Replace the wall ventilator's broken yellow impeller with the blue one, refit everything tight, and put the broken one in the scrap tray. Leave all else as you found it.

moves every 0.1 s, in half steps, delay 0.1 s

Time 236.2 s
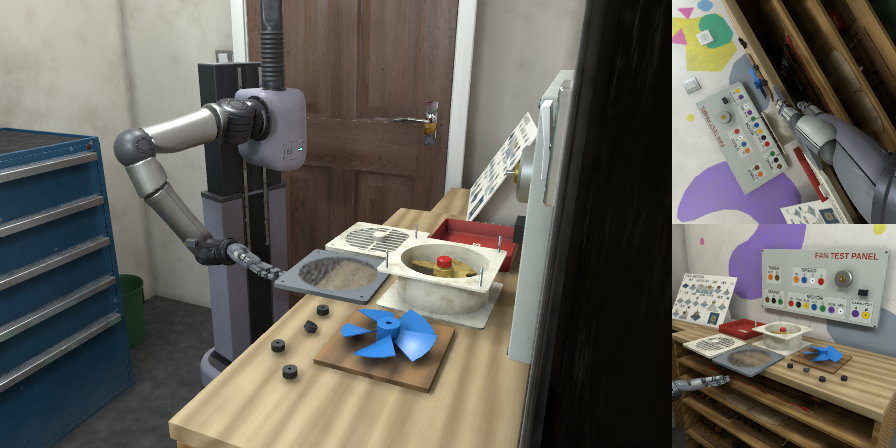C519 R455604521561425473554564445040t557574573i529623578m504630585r481624578e383557542

R507478504495490505500
R506462502489486509500
R504450501485482517500
R508428502472476525500
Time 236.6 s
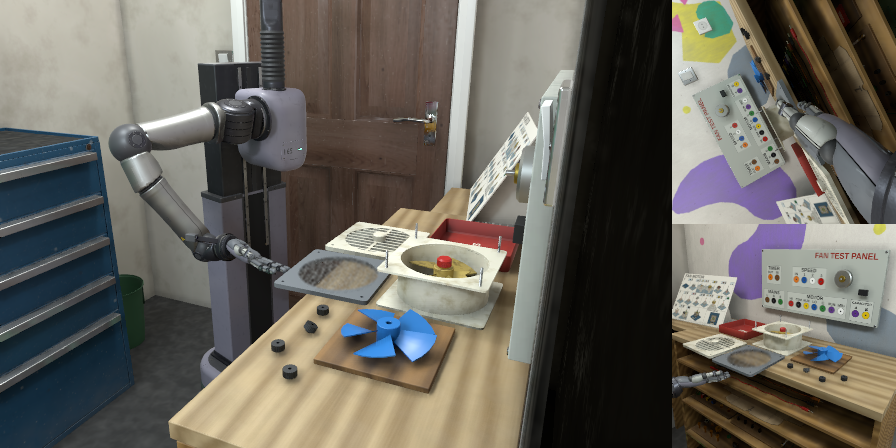C519 R456598522566427482555564446040t557574573i529623578m504630585r481624578e376554548

R512406501460470532500
R518396501446470537500
R525400501436474536500
R533414501429482530500
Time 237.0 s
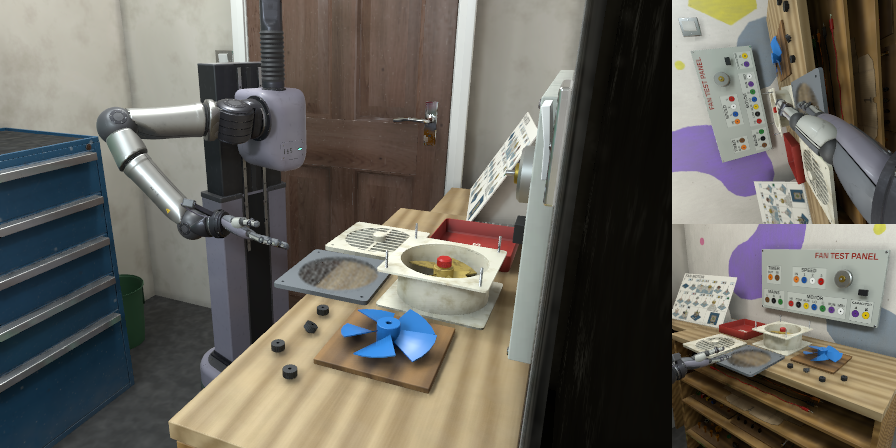C519 R459582523580442515553557437040t557574573i529623578m504630585r481624578e366546563

R542428499425488523500
R550446499422494513500
R558464500421496507500
R564480501420500503500
